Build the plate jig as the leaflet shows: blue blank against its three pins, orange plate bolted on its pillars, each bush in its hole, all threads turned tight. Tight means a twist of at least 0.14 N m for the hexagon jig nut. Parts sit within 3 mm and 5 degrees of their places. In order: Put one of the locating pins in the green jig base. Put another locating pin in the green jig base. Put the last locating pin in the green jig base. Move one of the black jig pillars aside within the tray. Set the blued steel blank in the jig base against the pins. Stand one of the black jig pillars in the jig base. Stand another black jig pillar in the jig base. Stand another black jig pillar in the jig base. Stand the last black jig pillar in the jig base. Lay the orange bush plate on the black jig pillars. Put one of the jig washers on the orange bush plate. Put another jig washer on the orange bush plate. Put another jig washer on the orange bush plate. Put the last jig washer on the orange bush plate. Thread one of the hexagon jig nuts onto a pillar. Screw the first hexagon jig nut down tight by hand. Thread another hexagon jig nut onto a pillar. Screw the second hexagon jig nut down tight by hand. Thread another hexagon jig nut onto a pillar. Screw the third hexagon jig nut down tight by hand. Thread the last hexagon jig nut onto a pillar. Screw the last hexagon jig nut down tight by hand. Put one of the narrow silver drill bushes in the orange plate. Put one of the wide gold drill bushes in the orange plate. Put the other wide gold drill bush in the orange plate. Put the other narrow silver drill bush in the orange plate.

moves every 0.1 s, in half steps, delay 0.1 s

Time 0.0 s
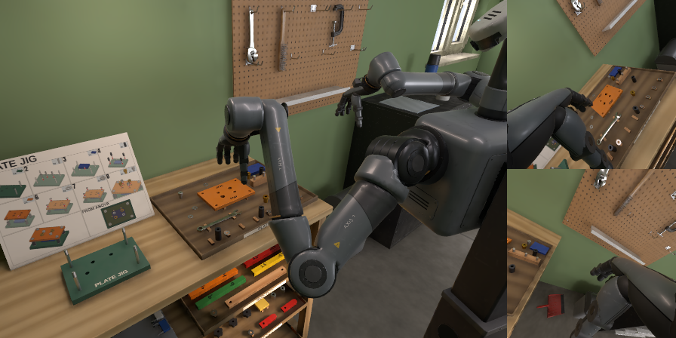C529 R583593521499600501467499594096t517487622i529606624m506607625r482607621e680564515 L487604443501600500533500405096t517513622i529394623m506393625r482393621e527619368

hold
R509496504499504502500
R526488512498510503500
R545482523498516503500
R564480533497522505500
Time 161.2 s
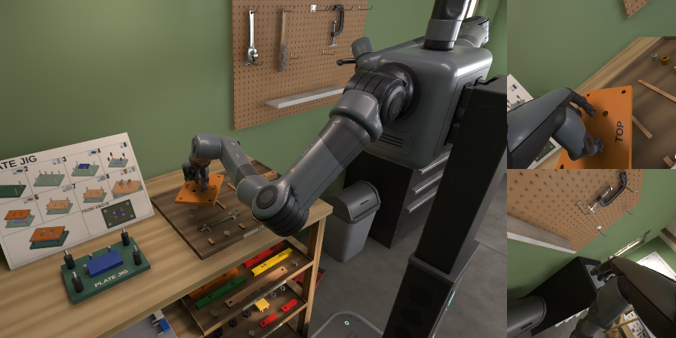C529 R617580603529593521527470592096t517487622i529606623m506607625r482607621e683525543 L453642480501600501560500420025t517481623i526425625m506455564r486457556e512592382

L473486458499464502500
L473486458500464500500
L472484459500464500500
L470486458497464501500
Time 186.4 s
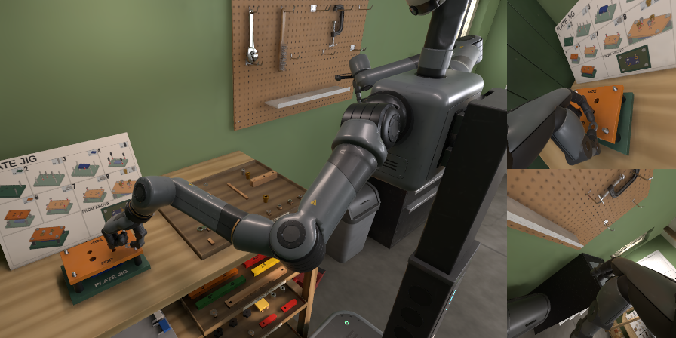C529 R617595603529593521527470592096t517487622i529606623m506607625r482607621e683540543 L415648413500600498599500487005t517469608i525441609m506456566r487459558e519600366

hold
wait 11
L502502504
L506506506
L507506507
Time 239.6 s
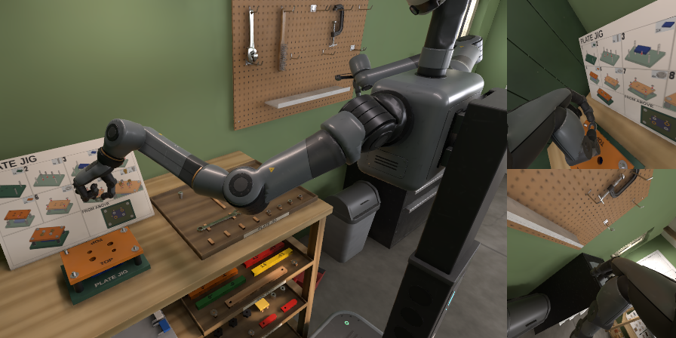C529 R617595603529593521527470592096t517487622i529606623m506607625r482607621e683540543 L389625433500600500597500523005t517470607i525441609m506455565r487458558e495594400

L443472412501506503500
L447476417501506503500
L456482430499508502500
L465490448499506502500
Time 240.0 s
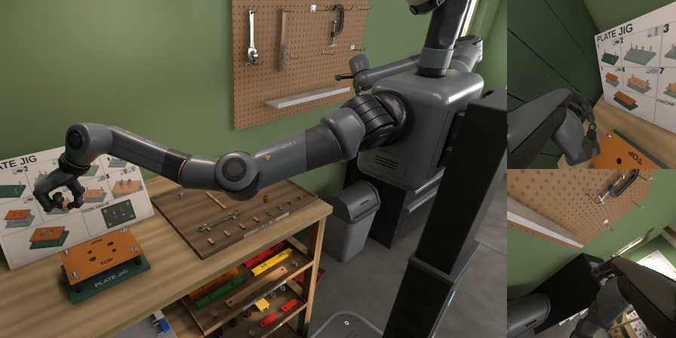C529 R617595603529593522527470592096t517487622i529606623m506607625r482607621e683540543 L377619414500600500598500519005t517470607i525441609m506455565r487458558e490584400

L479500469
L490508486
L496506495500500500500
hold
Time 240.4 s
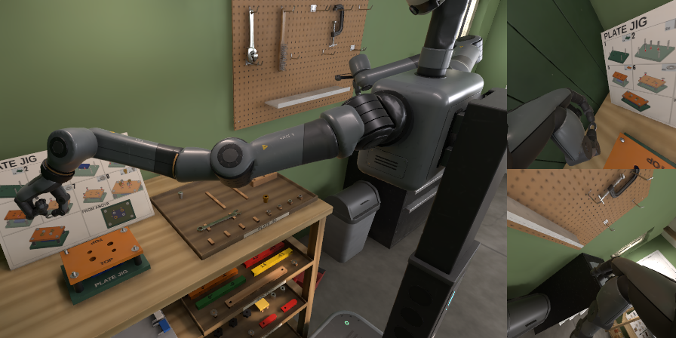C529 R617595603529593521527470592096t517487622i529606623m506607625r482607621e683540543 L373620408499600499599501517005t517470607i525441609m506455565r487458558e487578404

hold
hold
R500504500 L500506500
R500516500e500516500 L500518500e501516496
R500532500e500534500 L501532503e501534496
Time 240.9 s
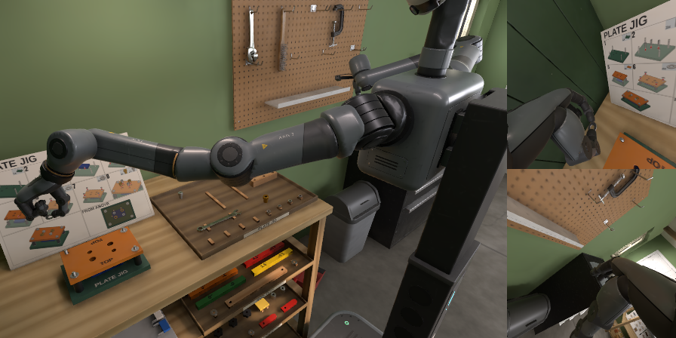C529 R617596603529593522527470592096t517487622i529606623m506607625r482607621e683540543 L373620408500600500599501517005t517470607i525441609m506455565r487458558e487578404

R500546500e500544500 L500544500e501544498
R500554500e499548502 L500552500e501546503
R500548500e499544502 L500550500e502544501
R500544500e500542500 L500542500e500542500
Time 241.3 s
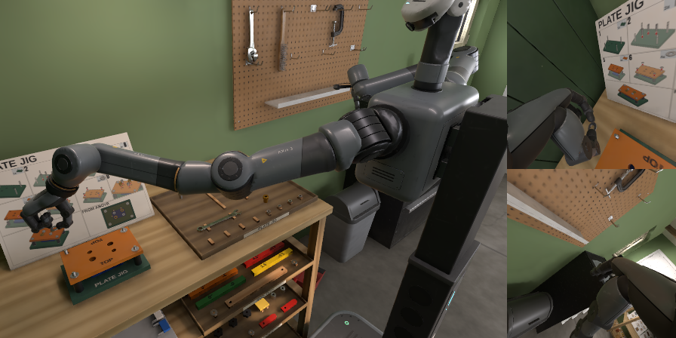C529 R617606603529593521527470592096t517487622i529606623m506607625r482607621e683548544 L373631408500600500599500517005t517470607i525441609m506455565r487458558e487586404

R500542500e500542500 L500540500t502497499i500504497e500542500
R501544498e500544500 L500544500e500542500
R500544500e500542500 L500544500e500542500
R500540500e500540500 L500538500e500542500
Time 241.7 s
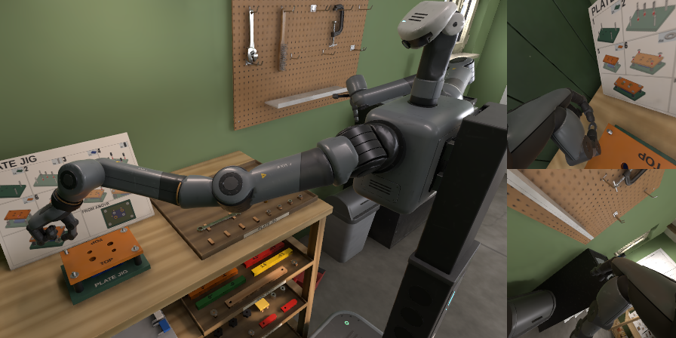C529 R617615603529593521527470592096t517487622i529606623m506607625r482607621e682558544 L373640408500600499599501517006t518471608i525442608m506455565r487458558e487595404

R502538501e501542498 L500538500e500542500
R503536499e501542498 L500536500e499542497
R500526500e501536498 L500526500e499536497
R500512500
